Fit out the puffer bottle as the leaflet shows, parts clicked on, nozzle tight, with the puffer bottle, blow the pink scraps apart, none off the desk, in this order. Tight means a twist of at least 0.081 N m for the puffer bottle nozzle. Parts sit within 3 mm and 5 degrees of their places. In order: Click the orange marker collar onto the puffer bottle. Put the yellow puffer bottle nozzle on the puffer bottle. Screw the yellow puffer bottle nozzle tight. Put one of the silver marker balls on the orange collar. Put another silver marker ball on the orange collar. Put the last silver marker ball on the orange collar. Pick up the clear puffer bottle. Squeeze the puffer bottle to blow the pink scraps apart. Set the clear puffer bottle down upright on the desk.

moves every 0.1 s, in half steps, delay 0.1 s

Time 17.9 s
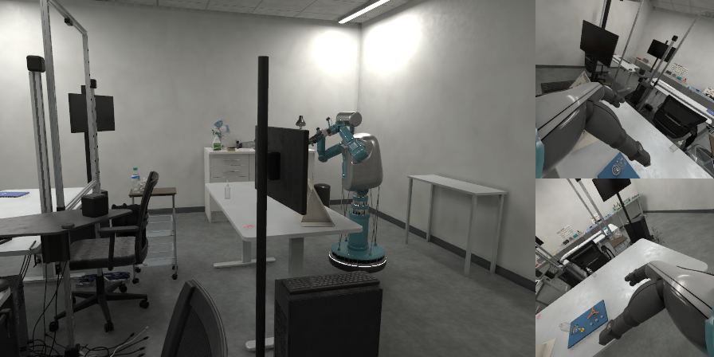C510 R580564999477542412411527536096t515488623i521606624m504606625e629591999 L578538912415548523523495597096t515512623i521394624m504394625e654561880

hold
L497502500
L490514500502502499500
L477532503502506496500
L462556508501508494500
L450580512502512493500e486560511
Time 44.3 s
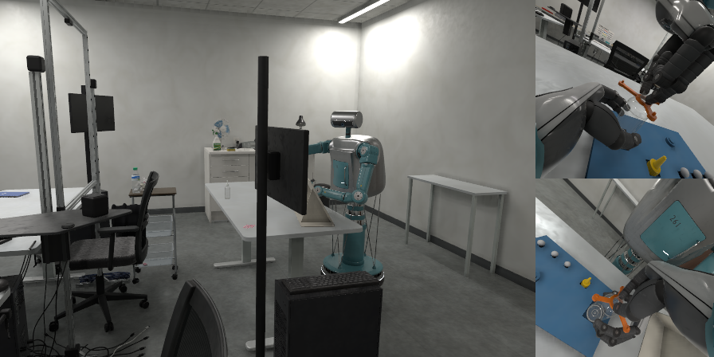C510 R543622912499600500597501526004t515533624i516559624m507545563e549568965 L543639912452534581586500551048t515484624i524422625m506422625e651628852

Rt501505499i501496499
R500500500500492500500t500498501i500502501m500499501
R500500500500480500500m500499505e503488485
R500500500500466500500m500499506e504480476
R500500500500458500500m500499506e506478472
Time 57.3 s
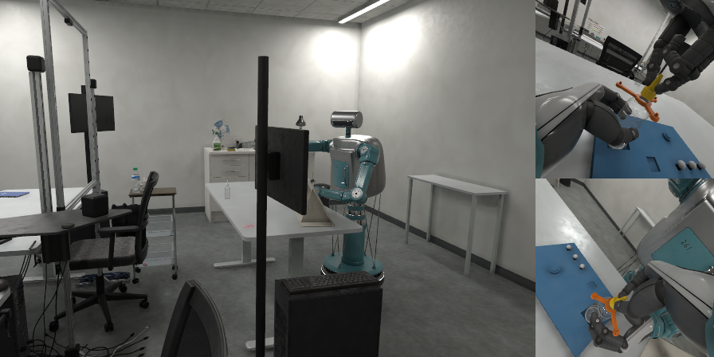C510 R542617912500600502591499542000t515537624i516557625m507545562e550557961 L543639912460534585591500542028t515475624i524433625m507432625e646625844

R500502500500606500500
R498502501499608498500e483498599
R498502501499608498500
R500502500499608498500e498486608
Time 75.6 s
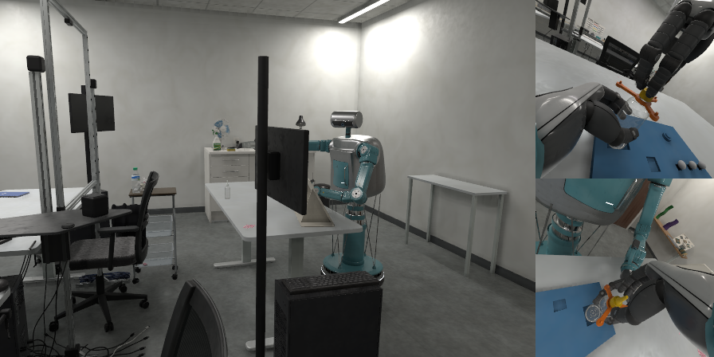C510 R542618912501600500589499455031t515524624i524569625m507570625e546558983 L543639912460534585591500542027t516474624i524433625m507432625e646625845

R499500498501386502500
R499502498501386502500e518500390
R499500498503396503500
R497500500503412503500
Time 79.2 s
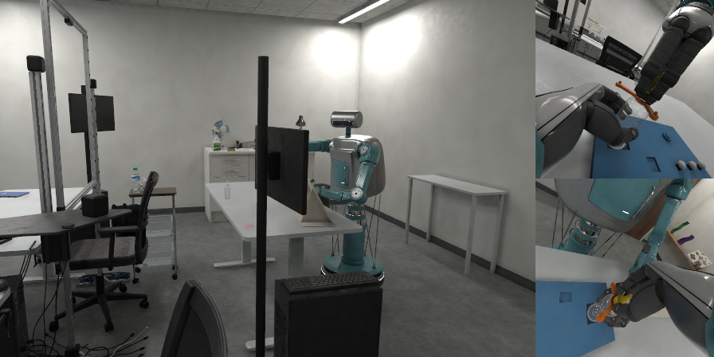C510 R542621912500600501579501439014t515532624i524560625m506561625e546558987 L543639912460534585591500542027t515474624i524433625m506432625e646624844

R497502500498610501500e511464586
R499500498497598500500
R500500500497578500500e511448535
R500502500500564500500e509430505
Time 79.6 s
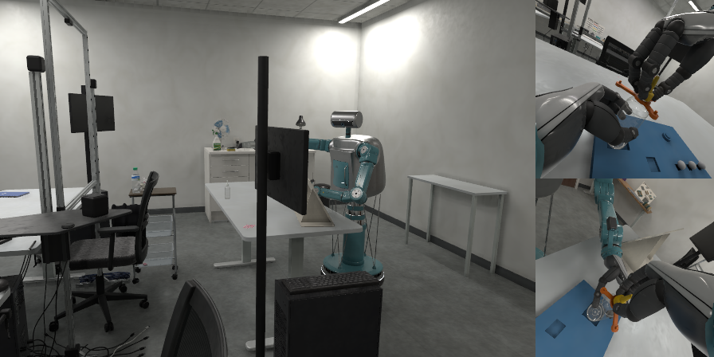C510 R542621912500600501521501402014t515532624i524560625m506561625e549549999 L543639912460534585591500542026t516473624i524432625m506432625e646624844

R500502500500560500500
R500500500500556500500e510440487
R501500502499550498500e504480499 Le500498500
R500502500499548498500e499516511
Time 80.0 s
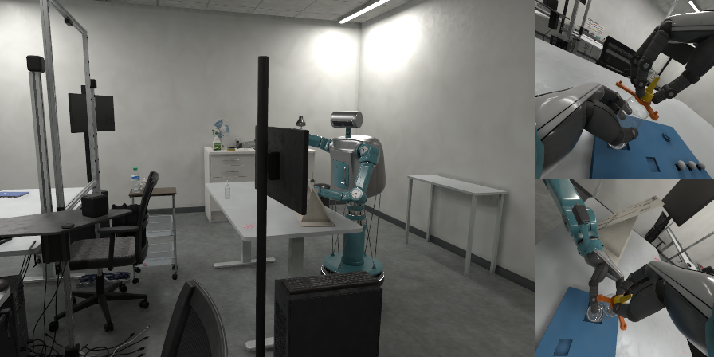C510 R542622912500600501482501402014t515532624i524560625m506561625e550538999 L543639912460534585591500542026t515473624i524432625m506432625e646625844

R497500500500550500500
R497500500501564502500
R497502500501582502500
R497500500498598501500
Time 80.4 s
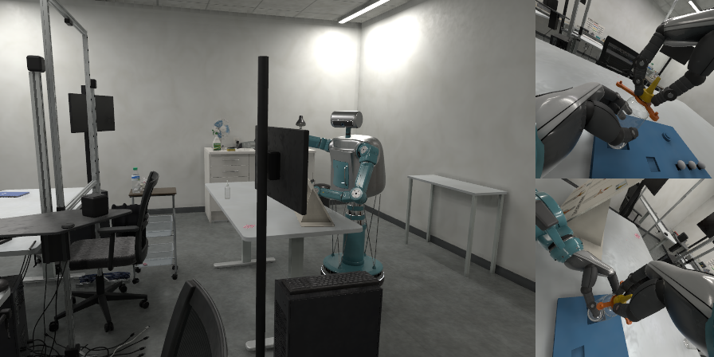C510 R542622912501600501440501420014t515532624i524560625m506561625e549545999 L543639912460534585591500542026t515473624i524432625m506432625e646624844

R499500498498606501500e487520428
R499502498500608500500
R499502498501608502500e494512401
R498500501501602502500
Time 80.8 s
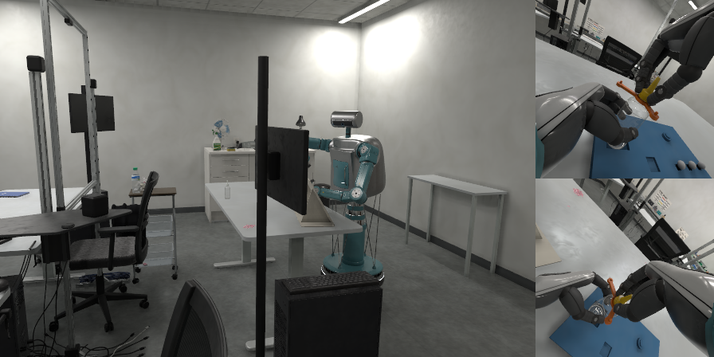C510 R542622912501600500401501484013t512532624i523558625m507562625e547549983 L543639912460534585591500542026t515473624i524432625m506432625e646624845

R498500501501588502500
R498500501503564500500t507517495i499494498m499490496e504512448
R500500503503532500500t509517495
hold
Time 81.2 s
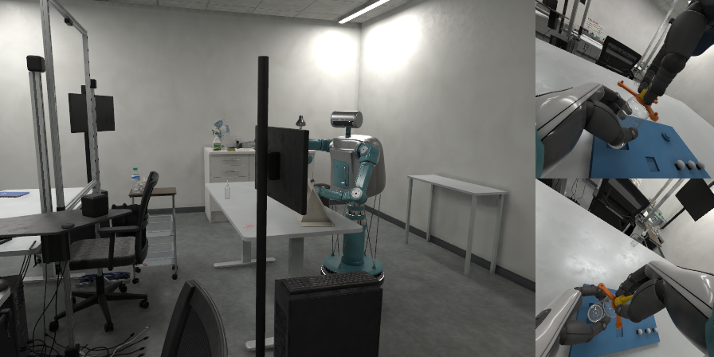C510 R542622912500600500404500530012t510533623i524557625m506563625e547552971 L543639912461534586591500542026t515473624i524432625m506431625e646624844

R498500501500502500500t510518495m499489496
R500500500
hold
R500500500500502500500t511518494
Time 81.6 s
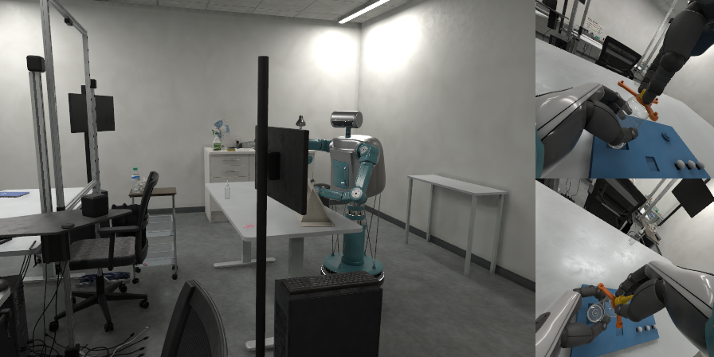C510 R542622912500600500405500530012t511533624i524557625m506563625e547552971 L543639912461534586591500542026t515473624i524432625m506431625e646624844

R498500501500514500500
R500500500500528500500
R499502498500536500500
R499502498500536500500t508518494i498494498m500487495e505498475
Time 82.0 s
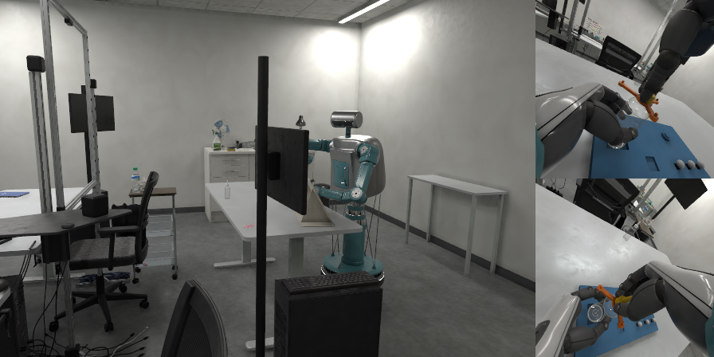C510 R542622912500600500411500545011t516533624i523555624m506563626e548553968 L543639912461534586591500542026t515473624i524432625m506431625e646624844

R500500500500524500500
Rt501514495i499497499m499487494
Rt495511496i500497499m499492497
hold
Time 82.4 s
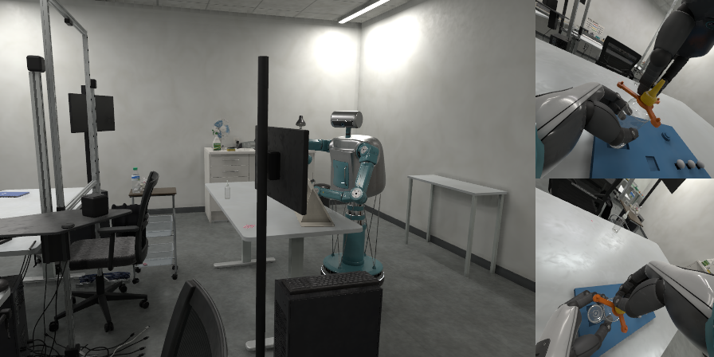C510 R542622912500600500416500554000t522543621i522554624m506555623e548552965 L543639912461534586591500542027t515475624i524434625m506432625e646624844

Rm500496499
Rt496506498i499496499m500497499 Lt501488497i500502500
Rt495497500i500503500m500503500
Rt494486502i501512501m500511501
Rt494481503i501514501m500513502
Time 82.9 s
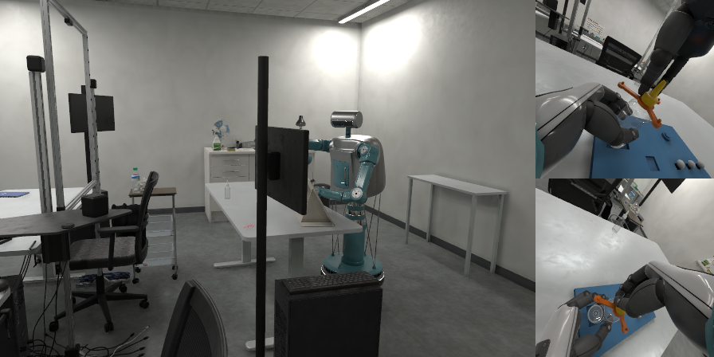C510 R542622912500600500416500555003t520542621i523558624m506559624e548552965 L543639912460534585591500542027t515475624i524434625m506432625e646624844

R502502499t495480503i501511501
Rt495482502
Rt495486501
Rt499497501
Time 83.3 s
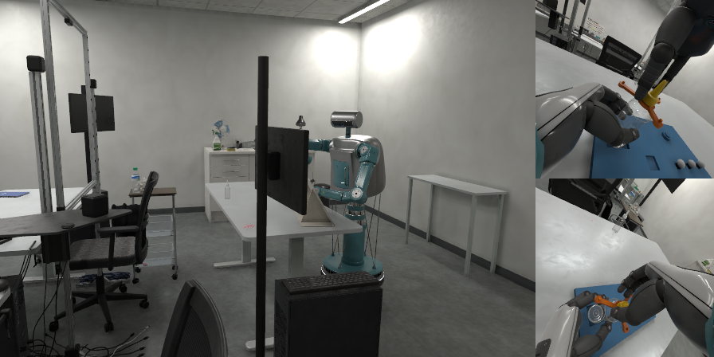C510 R542622912500600500416500554035t514520624i524569625m506570626e548553965 L543639912461534585591500542028t516476624i524434625m506432625e646624844

Rt501503500m500499499
Rt501505500
R500500500500496500500t501504500
R500500500500490500500
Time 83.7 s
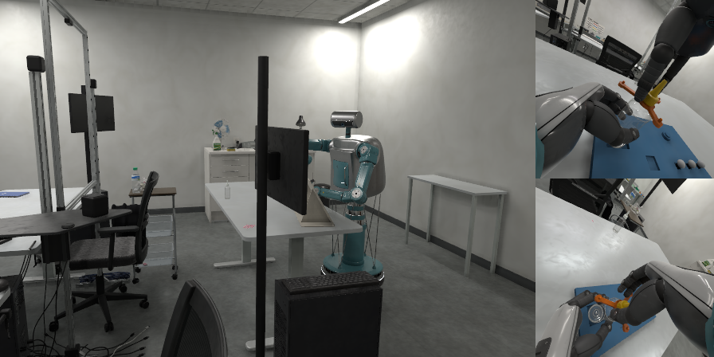C510 R542622912500600500415500553032t515523625i524569625m506571625e548553966 L543639912461534585591500542027t516476624i524434625m506432625e646624844

R501498502500482500500m500498500
R501498502502472499500
R501496502502464499500
R504496502500462500500e496482529
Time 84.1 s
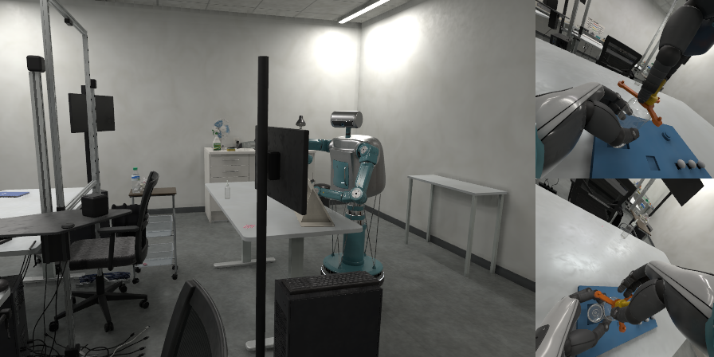C510 R542621912500600501407500536030t515524625i524569625m507569625e548551969 L543639912460534585591500542027t516475624i524434625m506432625e646624844

R504498502500468500500
R501498502500476500500
R500500500500486500500 Lt498488497i499504499m500505499
Rm500501500
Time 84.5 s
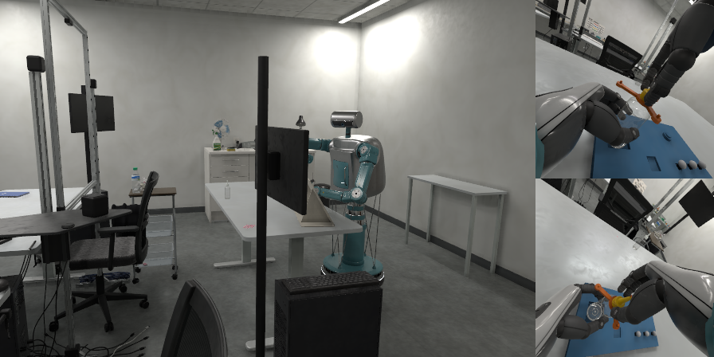C510 R543621912500600501402500518030t515524625i524569625m507569625e547549973 L543639912460534585591500542027t516475624i524434625m506432625e646624844

hold
hold
Rt500506500i500495500m500495500
R500502500
Rt500506500i500495500m500495500
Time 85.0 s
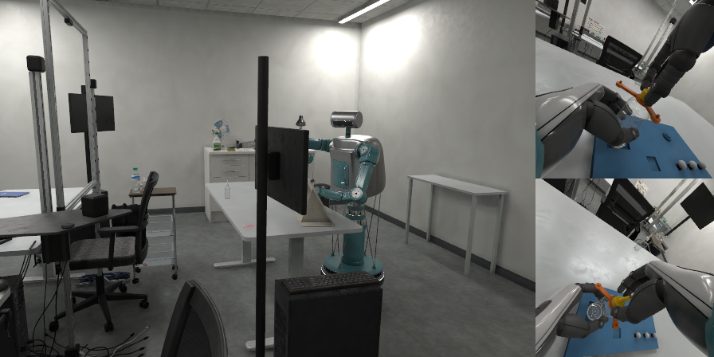C510 R543621912500600501402500518023t515528625i524565626m507566625e547549973 L543639912460534585591500542027t516474624i524433625m506431625e646624844

R498502501t500501500i500494500m500495500
Ri500495500m500495500
Ri500494500m500495500
R500500500500512500500i500494500m500494500
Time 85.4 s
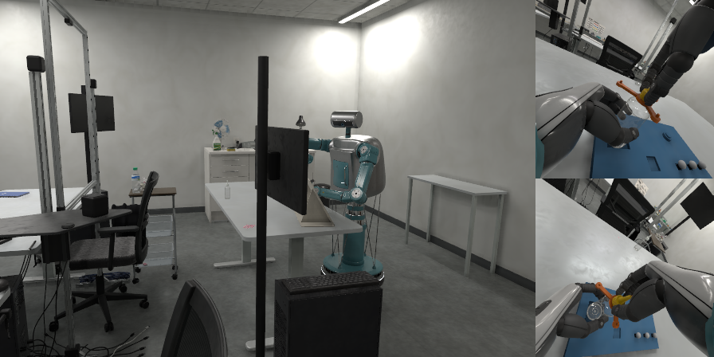C510 R543621912500600501402500518017t515528625i524560626m507560626e547549973 L543639912460534585591500542027t516474624i524433625m506431625e646624844

R500500500500526500500t500506498i499498499m500498499 Lt497489497m501506498
R502502499500534500500t501514496i499497498m500497498
R500502500500534500500t502521494i498494497m499494496
R500500500500530500500t503521494i498492497m499492496e503504479
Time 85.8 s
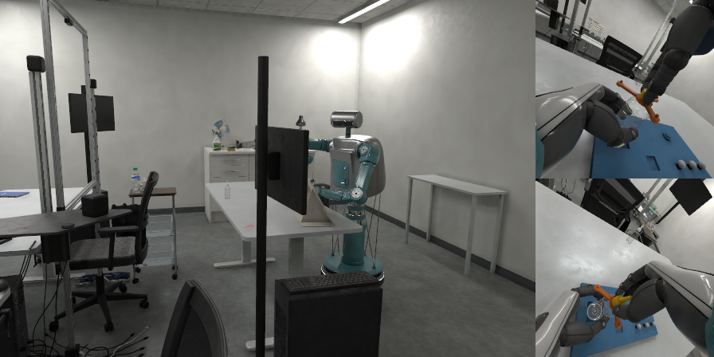C510 R543621912500600500408500538014t513530624i524559625m507560625e548551969 L543639912460534585591500542026t515474624i524433625m507431625e646624844

R500500500500524500500t504519494i498491497m499491496
R500500500500514500500
hold
Rt505518494
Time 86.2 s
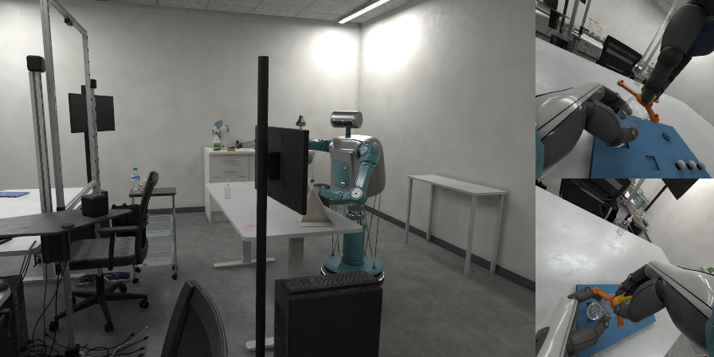C510 R543621912500600500413500549013t513531624i524558625m506560625e548552967 L543639912461534585591500542026t515473624i524433625m507431626e646624844

hold
hold
R500500500500516500500e504490486
R500500500500530500500e508484475
R499500498500522500500
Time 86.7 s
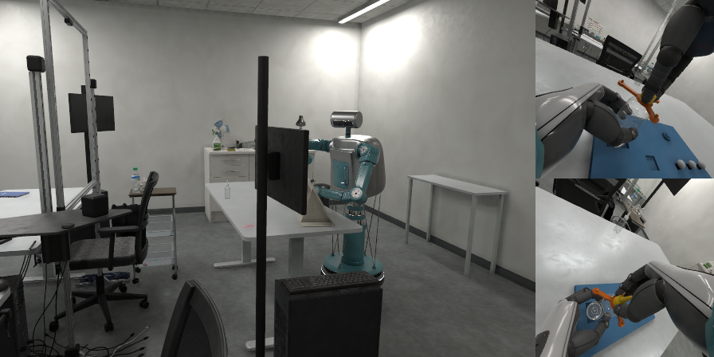C510 R543621912500600500418500557013t512531624i524558625m506560625e549550964 L543639912461534585591500542026t515473624i524433626m507431626e646624844

Rt507518494m500490495
R498502501500502500500 Lt499491498m499507497
hold
Rt508518494
Rt504509498i499496499m499495498
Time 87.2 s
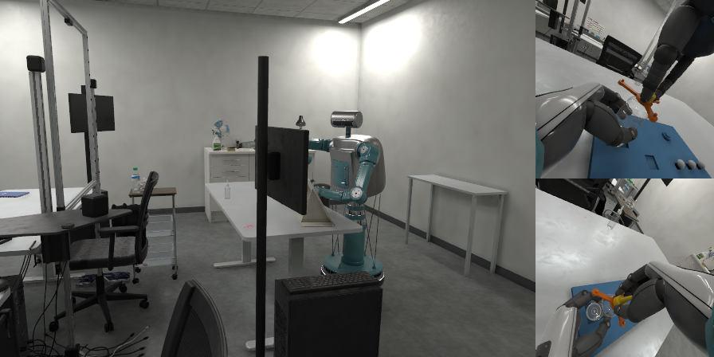C510 R543621912500600500420500560013t512531624i524558625m507560625e549550964 L543639912461534585591500542026t514473624i524433626m506431625e646624844

Rt499500500i499500500m500500501
Rt500499500i500501500m500501500
Rt500499500i500502500m500502500
Rt501499500i500503500
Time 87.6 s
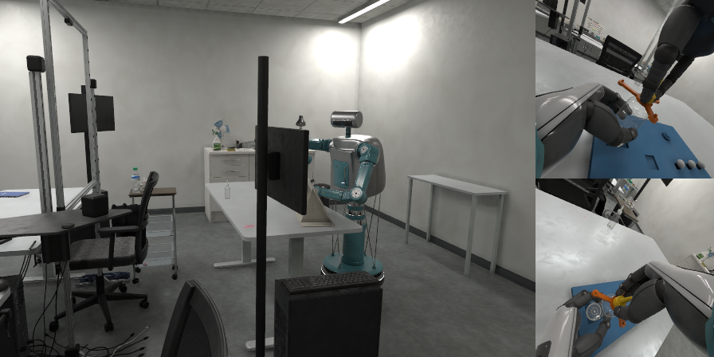C510 R543621912500600500420500560017t511528624i524559625m507562626e549550964 L543639912461534585591500542026t514473624i524433626m506431625e646624844

Rt501498500i500503500m500503500
Rt502494500i500509500m500507500 Lt500491498
Rt503493500
Rt503497500
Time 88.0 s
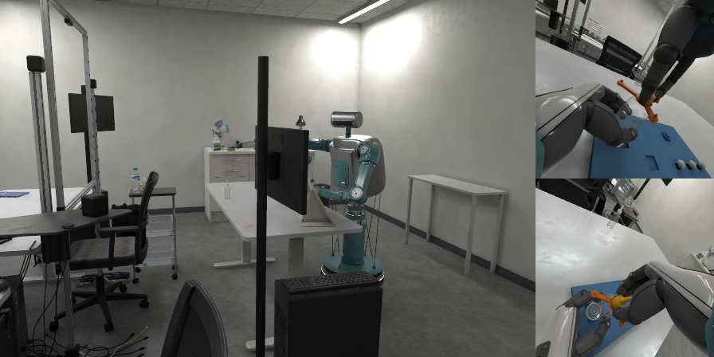C510 R543621912500600500420500560029t513523624i524567625m506568625e549550964 L543639912460534585591500542026t515473624i524433625m506431625e646624844

Rt502501500m500502500
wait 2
R500492500
R500476500
R500460500e503470503
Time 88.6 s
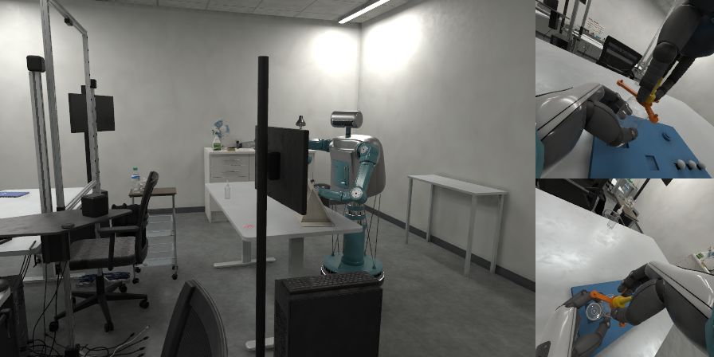C510 R543620912500600500420500560030t515524624i524569625m506569625e549549964 L543639912460534585591500542026t515473624i524433625m506431625e646624844

R500452500e507450502
R501454507500492500500e508446509
R502462519502478499500
R501476533502464499500
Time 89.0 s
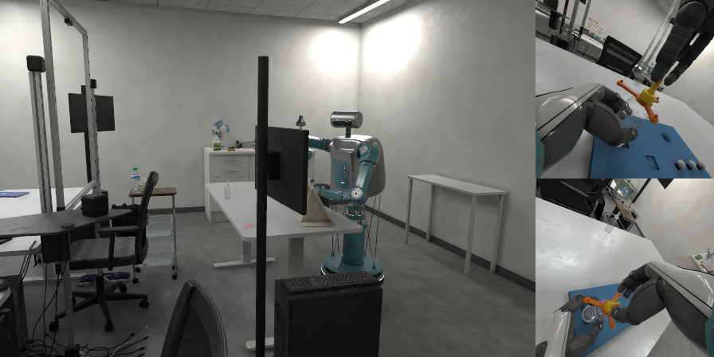C510 R543611913500600500418500557030t515524624i524569625m506569625e550539967 L543639912460534585591500542026t515473624i524433625m506431625e646624844

R500488541500452500500
R502500547500444500500
R502506547500442500500
R501512548499442498500 Lt501491498i499505498
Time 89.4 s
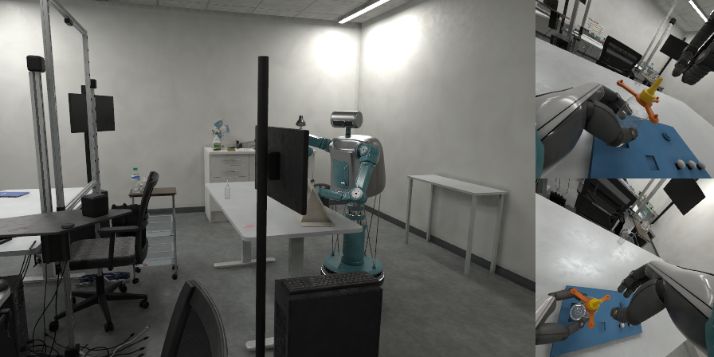C510 R543609922500600500403500524030t515524624i524569625m506569625e549537984 L543639912460534585591500542026t515473624i524433625m506431625e646624844

R500516547499444498500
R497520547500444500500
R494524543500444500500
R491530543500442500500
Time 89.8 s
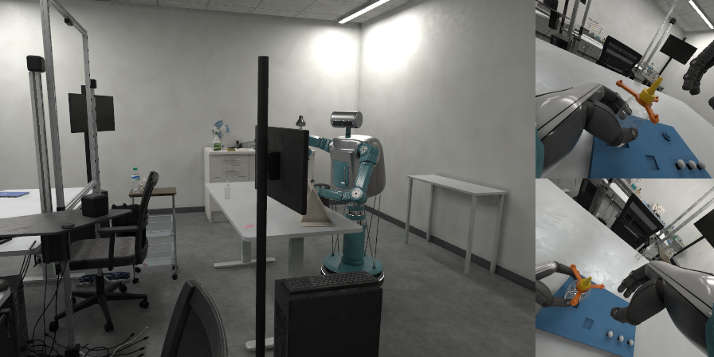C510 R543613932500600500401500483030t515524624i524569625m506569625e552541999 L543639912460534585591500542026t515474624i524434625m506431625e646624844

R490540544500442500500
R497554547500446500500
R509570549500450500500e544562585
R517580546500456500500e544570575
